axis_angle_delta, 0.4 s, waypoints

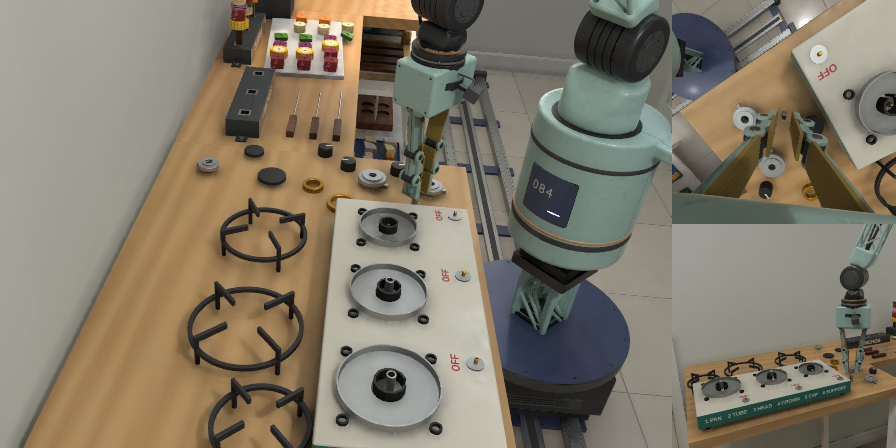R 567 -27 63, 0 0 -100, 99 13 0, 23. Base. Camera 1406 683 743, -54 -60 -59, -77 63 7

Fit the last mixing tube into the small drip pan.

position: 0.0 -0.1 -1.9
base: 0.0 0.0 0.0
